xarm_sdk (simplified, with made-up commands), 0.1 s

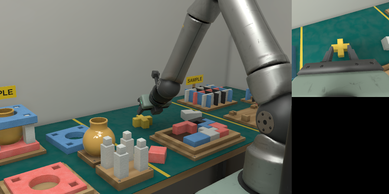R 616 -80 72, 76 -21 -61, -26 -97 0, 45. Base. Camera -258 638 440, 75 -61 -27, -63 -78 2
arm.set_servo_cartesian([615.7, -80.4, 72.1, 179.8, -52.1, -15.0])
arm.set_gripper_position(349)
base.move(0.0, 0.0, 0.0)

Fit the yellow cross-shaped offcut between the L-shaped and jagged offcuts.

arm.set_servo_cartesian([616.3, -80.7, 65.0, 179.8, -52.1, -15.0])
base.move(0.0, -0.2, 0.0)
